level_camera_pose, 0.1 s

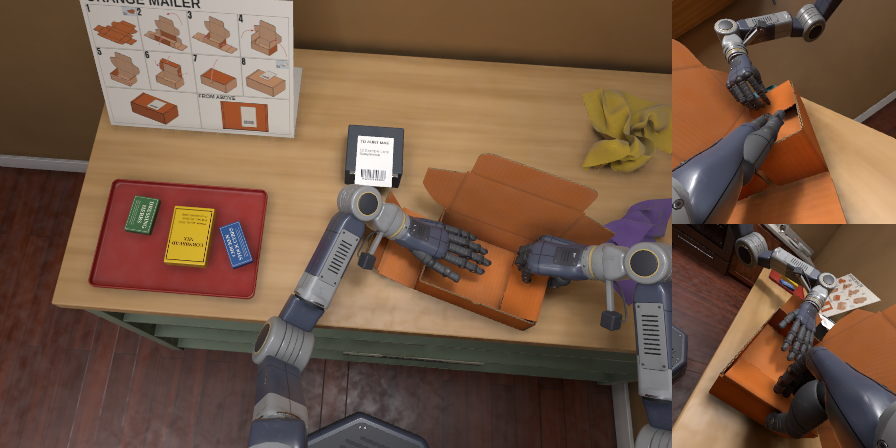R 381 1008 263, -4 100 2, -93 -4 36, 26, tips 15 10 125, 21 50 125, 4 52 125, -12 60 121, -28 49 109. L 208 1072 302, 28 94 -21, -93 32 19, 30, tips 56 -103 74, 27 -144 97, 4 -154 102, -18 -145 97, -40 -123 85. Base. Camera 1941, 0 94 35, 100 -1 0
R595752316496600502407496536026t500500500i500500500m500500500r500500500l500500500 L552768326528594479407532519030t500500500i500500500m500500500r500500500l500500500 B500500500

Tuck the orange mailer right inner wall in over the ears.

R595757316497600501406497533011t501511499i500501500 L552770325528593477407532519032t502501500l501500499
